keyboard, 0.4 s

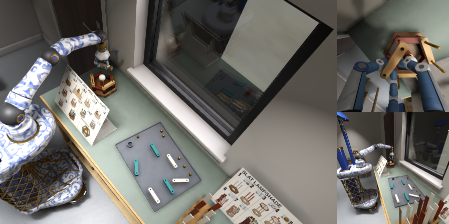R -253 1267 1154, 0 100 0, -25 0 -97, 22, tips 0 -21 147, 15 11 145, -14 11 145. Base. Camera 1423, 13 83 54, 99 -15 0

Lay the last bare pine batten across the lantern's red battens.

> f50 x15
